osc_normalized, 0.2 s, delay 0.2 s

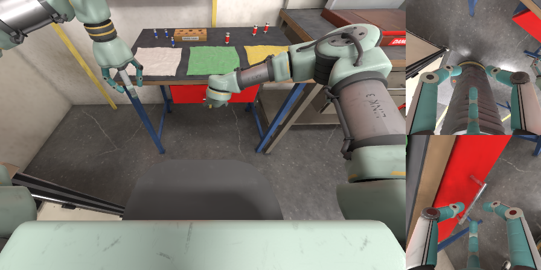R 625 -67 726, 64 0 -77, -77 -1 -64, 40, tips 0 -28 146, 24 14 147, -24 14 147. L 487 223 897, 0 0 -100, 87 -50 0, 51, tips 0 34 147, 29 -17 147, -29 -17 147. Base. Head 0 55. Camera 98 -16 1188, 57 1 -82, 0 -100 -1

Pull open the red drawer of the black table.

[0.021, -0.001, -0.023, 0.000, 0.000, 0.000, 0.43, 0.000, 0.000, 0.000, 0.000, 0.000, 0.000, 0.000, 0.000, 0.000, 0.000, 0.000, 0.000, 0.000, 0.000, 0.000, 0.27, 0.000, 0.000, 0.000, 0.000, 0.000, 0.000, 0.000, 0.000, 0.000, 0.000, 0.000, 0.000, 0.000, 0.000]
